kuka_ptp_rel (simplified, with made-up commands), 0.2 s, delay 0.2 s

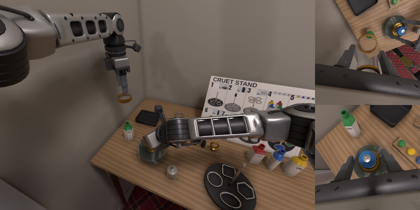R joints 75 32 -97 112 -144 58 64, 477 -13 103, 56 34 -76, 53 -85 0, 66. L joints 111 1 -125 35 130 -90 142, 594 90 283, 0 0 -100, -91 -41 0, 57. Torso joints 429. Base. Camera 128 -8 518, 81 -7 -58, -9 -100 0

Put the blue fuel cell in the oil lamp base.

R: PTP_REL {A1 1.10, A2 4.16, A3 0.61, A4 4.39, A5 2.16, A6 -1.67, A7 -3.13}
L: PTP_REL {A1 1.16, A2 1.27, A3 1.04, A4 9.12, A5 -0.99, A6 3.94, A7 1.93}
L: GRIP(47.0)
